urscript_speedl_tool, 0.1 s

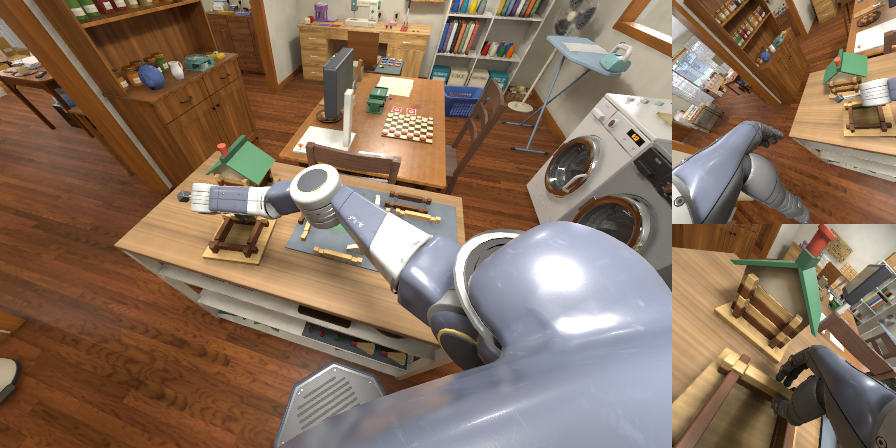R -298 579 500, 0 100 4, 16 -4 99, 22, tips 14 28 124, 23 66 126, 6 66 126, -10 41 60, -22 40 54. L -472 219 159, 0 100 0, 47 0 -88, 96, tips 15 12 123, 21 -106 124, 4 -106 125, -13 -107 122, -28 -104 102. Base. Head -28 51. Camera 646, 0 78 62, 100 0 0

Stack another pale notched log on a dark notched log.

speedl(in_tool([0.000, 0.009, -0.030, 0.00, 0.00, 0.00]), a=5) # right
rq_move(196) # right
set_thumb([0.000, 0.000, 0.000]) # right
set_index([0.000, 0.000, 0.000]) # right
set_middle([0.000, 0.000, 0.000]) # right
set_ring([0.000, 0.006, 0.019]) # right
set_little([0.000, 0.000, 0.000]) # right
speedl(in_tool([0.000, 0.000, 0.000, 0.00, 0.00, 0.00]), a=5) # left
rq_move(0) # left
set_thumb([0.000, 0.000, 0.000]) # left
set_index([0.000, 0.000, 0.000]) # left
set_middle([0.000, 0.000, 0.000]) # left
set_ring([0.000, 0.000, 0.000]) # left
set_little([0.000, 0.000, 0.000]) # left
set_base([0.000, 0.000, 0.00])
set_head([0.00, 0.00])
